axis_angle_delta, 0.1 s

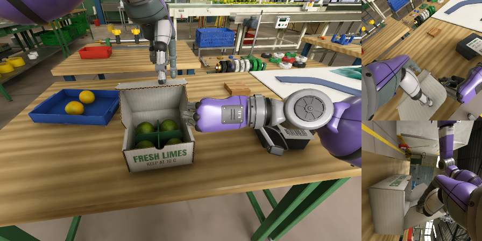R 513 -67 132, 77 48 -42, -41 87 26, 0, tips 14 31 124, 17 46 124, 6 45 63, -10 43 56. L 541 -31 228, -32 -6 -95, -91 29 29, 58, tips 15 3 125, 15 -96 126, 7 -43 74, -10 -40 66. Base. Head -8 38. Camera 213 -12 359, 78 -11 -62, -14 -99 0

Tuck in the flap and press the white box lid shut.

right position: 0.0 0.0 0.1; rotation: 0.27 -0.85 0.45 0.1; thumb: 0.0 0.9 -0.2; index: 0.1 -0.8 -0.3; middle: 0.0 0.0 0.0; ring: 0.0 0.0 0.0
left position: -0.2 0.0 -2.2; rotation: -0.14 -0.97 0.22 2.5; gripper: 5.6; thumb: 0.1 -0.2 0.0; index: 0.0 0.0 0.0; middle: 0.0 0.0 0.0; ring: 0.0 0.0 0.0
base: 0.0 0.0 0.0
head: -0.1 0.1
